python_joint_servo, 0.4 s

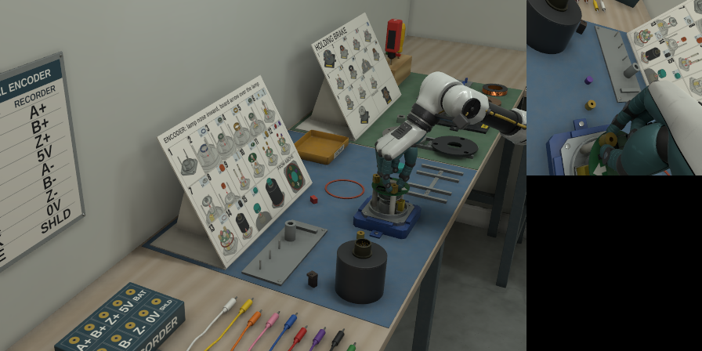R joints 16 18 101 17 -79 3, 519 -324 111, 0 1 -100, 100 0 0, 3, tips 14 34 123, 16 60 126, 6 44 67, -10 40 59, -21 40 54. Torso joints 453. Base. Camera 1256 756 797, -33 -82 -46, -93 37 0
arm.servo_j([0.278, 0.314, 1.755, 0.299, -1.377, 0.060])
arm.gripper.move(0.003)
arm.move_thumb(0.014, 0.034, 0.123)
arm.move_index(0.016, 0.060, 0.126)
arm.move_middle(0.006, 0.044, 0.067)
arm.move_ring(-0.010, 0.040, 0.059)
arm.move_little(-0.021, 0.040, 0.054)
torso.move(0.453)
base.move(0.000, 0.000, 0.000)

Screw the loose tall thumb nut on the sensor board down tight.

arm.servo_j([0.381, 0.034, 1.564, -0.465, -1.528, 0.842])
arm.gripper.move(0.000)
arm.move_thumb(0.017, 0.048, 0.119)
arm.move_index(0.019, 0.042, 0.119)
arm.move_middle(0.006, 0.044, 0.063)
arm.move_ring(-0.010, 0.041, 0.057)
arm.move_little(-0.021, 0.041, 0.051)
